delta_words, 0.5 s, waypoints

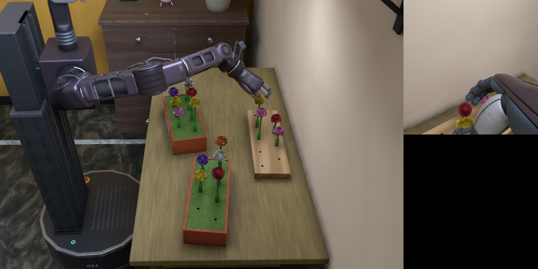R 208 775 1132, 44 82 36, 63 1 -78, 44, tips 13 11 104, 20 67 105, 6 68 105, -8 34 56, -18 33 50. Base. Camera 965, 0 65 76, 100 0 0

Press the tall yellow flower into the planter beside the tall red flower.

R left 1 down 34 close 10t500505500i500495500m500496500r500500499l500500499 B500500500
